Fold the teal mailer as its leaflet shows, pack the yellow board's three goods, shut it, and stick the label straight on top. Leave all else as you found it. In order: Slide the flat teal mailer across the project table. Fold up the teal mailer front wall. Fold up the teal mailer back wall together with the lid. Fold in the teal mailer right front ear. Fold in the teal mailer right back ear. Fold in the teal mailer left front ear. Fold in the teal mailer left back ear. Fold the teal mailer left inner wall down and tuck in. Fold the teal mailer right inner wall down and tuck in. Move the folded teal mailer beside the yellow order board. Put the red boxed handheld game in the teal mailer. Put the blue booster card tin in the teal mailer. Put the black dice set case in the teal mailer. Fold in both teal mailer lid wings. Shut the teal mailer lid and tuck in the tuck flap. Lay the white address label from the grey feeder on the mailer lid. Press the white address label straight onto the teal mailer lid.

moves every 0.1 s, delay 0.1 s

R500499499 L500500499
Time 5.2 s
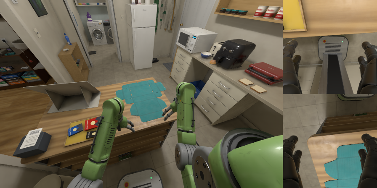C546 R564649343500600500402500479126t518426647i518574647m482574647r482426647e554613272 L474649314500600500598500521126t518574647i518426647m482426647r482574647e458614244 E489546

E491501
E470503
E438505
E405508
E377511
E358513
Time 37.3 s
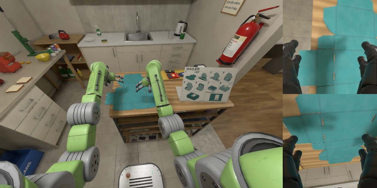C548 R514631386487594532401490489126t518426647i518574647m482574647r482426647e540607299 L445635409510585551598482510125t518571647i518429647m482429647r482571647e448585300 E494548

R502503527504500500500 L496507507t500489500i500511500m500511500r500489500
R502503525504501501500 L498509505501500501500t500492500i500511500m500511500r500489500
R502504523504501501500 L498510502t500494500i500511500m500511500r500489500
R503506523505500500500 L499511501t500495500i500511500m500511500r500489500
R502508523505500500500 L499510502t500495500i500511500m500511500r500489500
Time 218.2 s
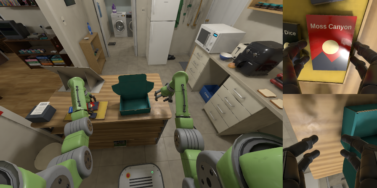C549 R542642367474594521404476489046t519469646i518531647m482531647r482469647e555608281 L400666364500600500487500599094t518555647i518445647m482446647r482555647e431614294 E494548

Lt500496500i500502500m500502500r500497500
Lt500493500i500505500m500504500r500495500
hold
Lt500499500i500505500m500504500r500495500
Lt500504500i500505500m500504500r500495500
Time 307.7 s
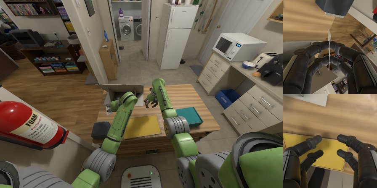C548 R524671371483598498595517524030t518477647i518523646m482523647r482477646e546610296 L450649347436571528424447462000t518505645i518494645m482494645r482505645e464623259 E494548

L517503500500517509500
R500499499 L518504500500517509500
L518504501499517509500
L518504501499517509500
L518504500500517509500
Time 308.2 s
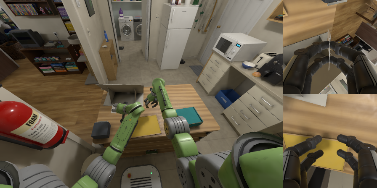C548 R524671372483598498595517524030t518477647i518523646m482523647r482477646e546610296 L460651349437562547426434487000t518505645i518494645m482494645r482505645e463627253 E494548

L518505500500518508500
L518505500499518508500
L518505500499517509500
L519506501500517509500
L519505501500518509500
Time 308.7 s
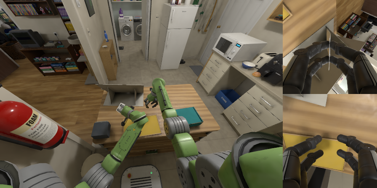C548 R524671372483598498595517525030t518477647i518523646m482523647r482477646e546610297 L470654350445553565437423510000t518505645i518494645m482494645r482505645e461630246 E494548

L519506501499518509500
L519506501499517509500
L520506501500517508500
L520506501500518508500t500488493i500515493m500514493r500485492
L520507501499518508500
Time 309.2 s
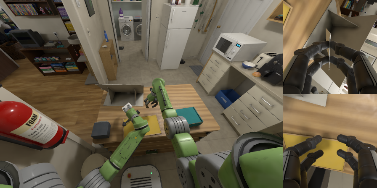C548 R524671372483598498595517525030t518477647i518523646m482523647r482477646e546610297 L481657352460546579457414529000t518505645i518494645m482494645r482505645e458631242 E494548

L520507501499517509500
L520506501500517509500
L520506501500518508500
L520507501499518508500
L520508501499517509500
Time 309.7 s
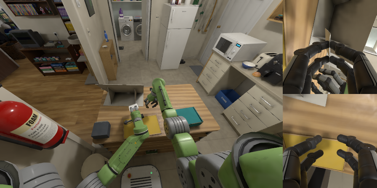C548 R524671372483598498595517525030t518477647i518523646m482523647r482477646e546610297 L492661354480543588482410540000t518505645i518494645m482494645r482505645e456632239 E494548

L519507502500516508500
L512503501500511505500
hold
L500499499
hold
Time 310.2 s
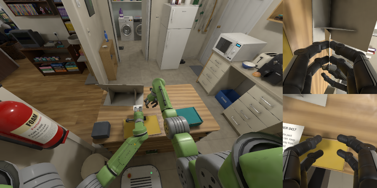C548 R524671372483598498595517525030t518477647i518523646m482523647r482477646e546610297 L498662355490543590496410542000t518505645i518494645m482494645r482505645e456632238 E494548

hold
hold
hold
L499500500
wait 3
B500499500
B499494500
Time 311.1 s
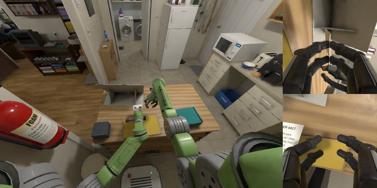C548 R524671372483598498595517525030t518477647i518523646m482523647r482477646e547610297 L498663355490543590496410542000t518505645i518494645m482494645r482505645e456632238 E494548

B497487501
B495479502
B494471502
B492464502
B490458502
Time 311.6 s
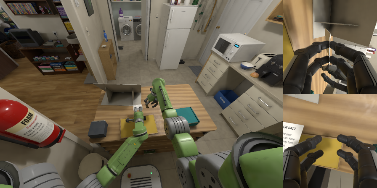C548 R525671372483599498595517525030t518477647i518523646m482523647r482477646e548610296 L499663355491543590495410542000t518505645i518494645m482494645r482505645e457632238 E494548

B489453503
B489448503
B488443504
B487440504
B486437504
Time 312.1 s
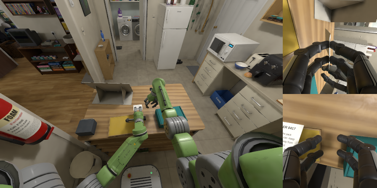C548 R524671372483599498595517525030t518477647i518523646m482523647r482477646e547610297 L498663355490543590495410542000t518505645i518494645m482494645r482505645e456632238 E494548

B486435504
B486434504
B486435504
B485435504
B486438504
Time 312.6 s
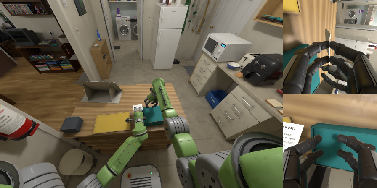C548 R524671372483598498595517525030t518477647i518523646m482523647r482477646e546610297 L498663355490543590496410542000t518505645i518494645m482494645r482505645e455632238 E494548

B487440504
B488444504
B488448503
B490453503
B491459502
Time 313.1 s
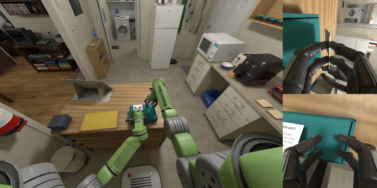C548 R523671372482598498595518525030t518477647i518523646m482523647r482477646e545610297 L497663355490543590496410542000t518505645i518494645m482494645r482505645e455632238 E494548

B493466502
B494473502
B495480502
B497487501
hold
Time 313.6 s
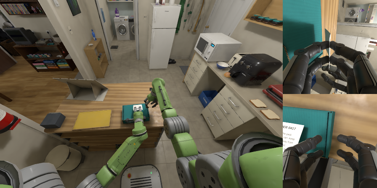C548 R523671372482598498595518525030t518477647i518523646m482523647r482477646e545610297 L497663355490543590496410542000t518505645i518494645m482494645r482505645e454632238 E494548

hold
hold
Lt500487493m500513494r500485493
hold
hold
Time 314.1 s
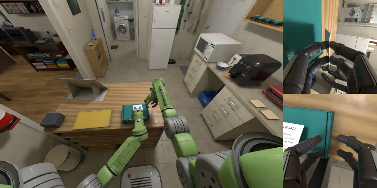C548 R524671372483598498595517525030t518477647i518523646m482523647r482477646e547610296 L498663355490543590495410542000t518505645i518494645m482494645r482505645e456632238 E494548

R494499500500500499500 L500505502
R487500502500500498500 L498511505500499500500
R482500503501500497500 L496514507
R482500503501500497500 L496514506501499500500
R482499503501499497500 L497513503
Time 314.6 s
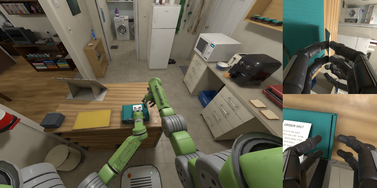C548 R518671373486599498596514525030t518477647i518523646m482523647r482477646e543609298 L497668358489542590495409542000t518505645i518494645m482494645r482505645e457634240 E494548

R483499503501499497500 L499513498500500500500
R483499502501500497500 L501512494
R483500501501500497500 L501512492
R476504498501500496500 L500511493498500500500
R468507497501500495500 L500511495496500499500
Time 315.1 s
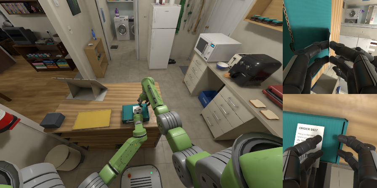C548 R508672374493600499596507526030t518477647i518523646m482523647r482477646e536607301 L496675356489543590495410543000t518505645i518494645m482494645r482505645e456635239 E494548

R464510495501500494500 L500510496
R466509495501500495500 L500509497498500500500
R478505496501500497500 L500505498498500500500
hold
hold
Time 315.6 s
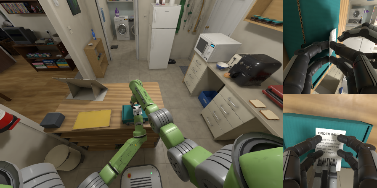C548 R495676373500600500597500526030t518477647i518523646m482523647r482477646e528605303 L497679355489547588494412547000t518505645i518494645m482494645r482505645e458635240 E494548

R502499498
hold
hold
R500510499 L500500499
R500520499
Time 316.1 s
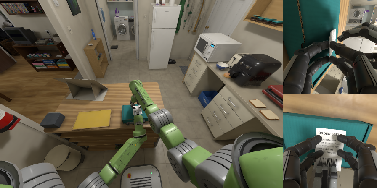C548 R495677373500600500597500526030t518477647i518523646m482523647r482477646e528606303 L497679355489547588494412547000t518505645i518494645m482494645r482505645e457635240 E494548

R500519499
R500512500
R501511498
R502513497
R502513496r500498502
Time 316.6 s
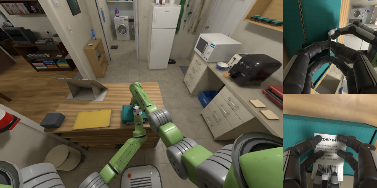C548 R494683374499600501597501526030t518477647i518523646m482523646r482479645e527607305 L497679355489547588494412547000t518505645i518493646m482493645r482505646e457635240 E494548

Rr500497503
R503512492
R503512487
R504512483r500496503e504514486
R504512482m500501502r500495503e504515487 Lt500490494i500511495m500511495r500489494
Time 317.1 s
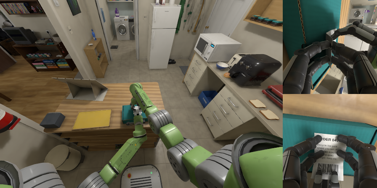C548 R495682372499600501597501525030t518477647i518523646m482522646r482480645e528609302 L497679355490548587494412547000t518505645i518493646m482493646r482505646e457635240 E494548

R503514485i500500501m500502502r500494504 L501496500t500496498i500504498m500504498r500496498
R502516490r500493504 L501494501t500501500i500501500m500501500r500501500
R502518492m500503502r500492503 L501494502502500500500i500500499m500500499
R502520492i500500501m500503502 L501495501503500500500t500502500i500501499m500501499r500502500
R502521492m500504502r500491503 L501496499t500502500i500501499m500501499r500502500
